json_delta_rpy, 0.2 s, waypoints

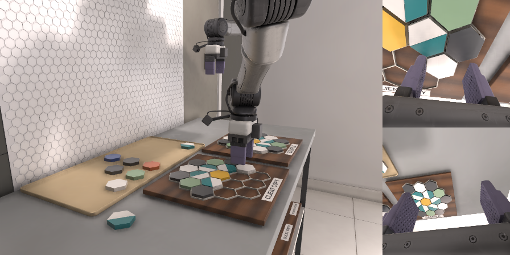R 230 -230 265, 0 0 -100, 0 -100 0, 94. L -26 168 55, 0 0 -100, 1 -100 0, 57. Base. Camera -243 872 309, 46 -86 -23, -88 -47 0

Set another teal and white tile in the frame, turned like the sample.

{"right": {"position": {"x": 0.5, "y": -0.5, "z": 0.2}}, "left": {"position": {"x": 39.9, "y": -22.3, "z": 3.0}, "rotation": {"roll": 0.0, "pitch": 0.0, "yaw": 0.7}}, "base": {"forward": 0.0, "left": 0.1, "turn_left": 0.0}}
